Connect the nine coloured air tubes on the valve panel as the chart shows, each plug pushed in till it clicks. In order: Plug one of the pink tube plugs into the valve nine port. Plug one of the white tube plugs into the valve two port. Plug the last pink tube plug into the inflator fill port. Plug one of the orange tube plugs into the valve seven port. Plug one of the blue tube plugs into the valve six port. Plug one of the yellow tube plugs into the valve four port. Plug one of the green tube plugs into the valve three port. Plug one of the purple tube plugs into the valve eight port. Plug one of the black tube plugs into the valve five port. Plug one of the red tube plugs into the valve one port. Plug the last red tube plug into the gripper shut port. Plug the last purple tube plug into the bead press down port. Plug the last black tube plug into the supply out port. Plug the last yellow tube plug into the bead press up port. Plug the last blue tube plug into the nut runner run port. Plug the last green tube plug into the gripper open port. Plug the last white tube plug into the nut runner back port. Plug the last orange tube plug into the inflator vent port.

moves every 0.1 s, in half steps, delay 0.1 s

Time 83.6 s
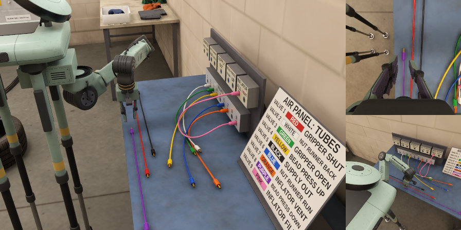C529 R446675571497598520598500518028e456629647

R501556499501500501500e510522499
R501570499e510526502
R500566500e510530502
R500548500e507524502
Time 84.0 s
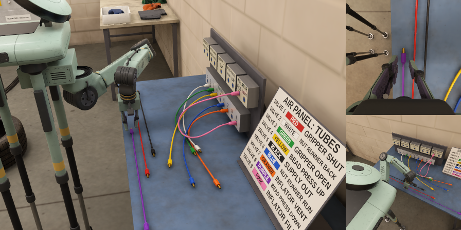C529 R446687571496598521598501518028e458633647

R500530500499502499500e503514503
R500516500e500506503
R500510500
hold
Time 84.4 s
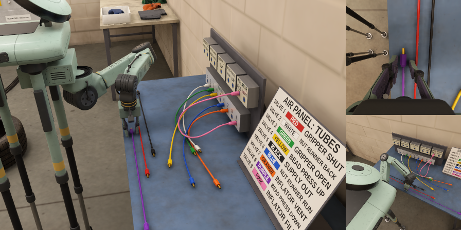C529 R446693571496598521599500517028e459637648

R500504500500500500472
hold
hold
hold
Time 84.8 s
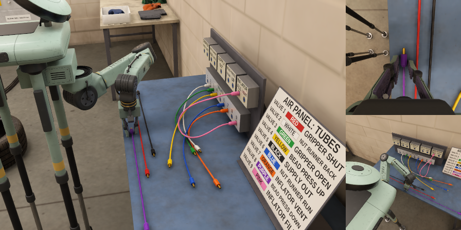C529 R446693570496598520599501517019e459637648

hold
hold
hold
hold
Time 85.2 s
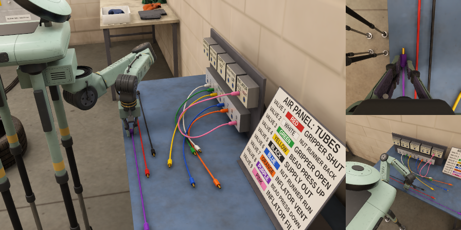C529 R446693570496598520599501517014e459637648

hold
hold
R503476500
R506448500500498500500
R516428499500488500500e486464500
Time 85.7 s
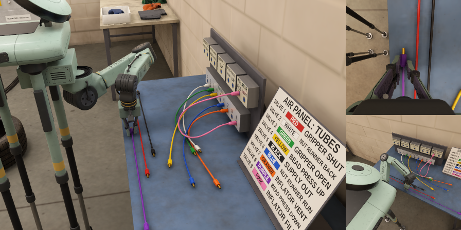C529 R446691570496598520599500517014e458636648

R528420501500474500500e479456504
R540430501501456501500e476454504
R544452500501442501500e476460506
R545466501501432499500e473462506
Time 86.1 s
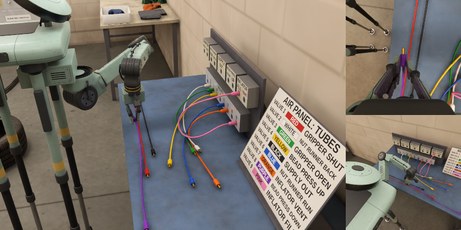C529 R451676570492598519594501535014e454628648

R542478501500428497500e473468509
R538488500499430499500e474472508
R538492500500430500500
R535496500500430500500e493504510
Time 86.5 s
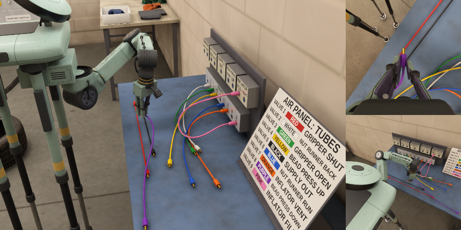C529 R461671571484598513563500577014e449621650

R535498500499430499500e493508510
R535498500500428497500e494512511
R535498500501428499500e497514511
R537500498500426500500e491506511
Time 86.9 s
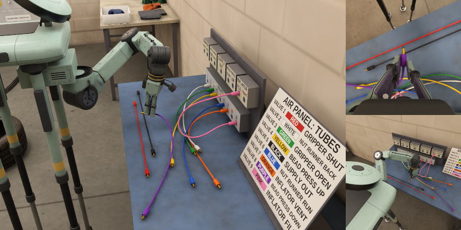C529 R469670570479598503515500599014e447622652

R538502500500426500500e494514514
R537500501501428499500
R535500500501428499500e493508510
R535500500501428499500e494510511
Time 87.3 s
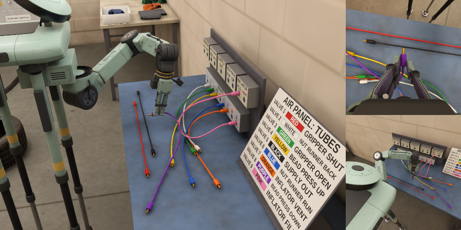C529 R477670570481598492461500592014e446624654

R538500500499428499500e497518511
R538500500499428499500e495514510
R538500500500426500500e491498505
R537500501501426499500e497504506
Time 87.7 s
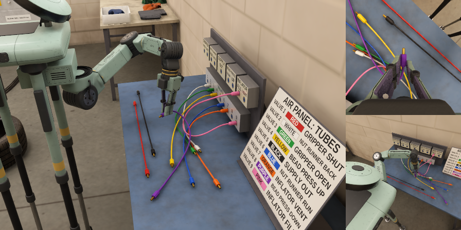C529 R485670570488598483420500560014e445627656

R537500501501428499500e500506503
R538500500500428500500e504510502
R537500501500428500500e504502496
R537500501500428500500e509510497
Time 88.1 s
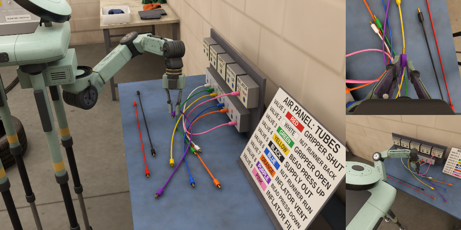C529 R493670570498598480400500509014e445627657

R537500501501428499500
R538500500501428499500e509496492
R537500501501426499500e512496489
R537502501500428500500e516502488
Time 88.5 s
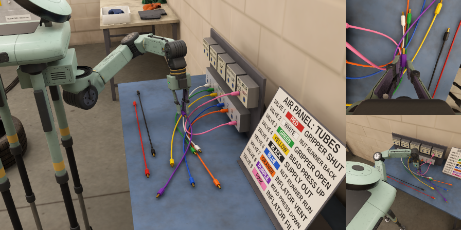C529 R501670570509598482410500456014e447627655

R538502503500428500500e517498484
R538502503500428500500e522504482
R538502503500428500500e526506478
R541504503500430500500
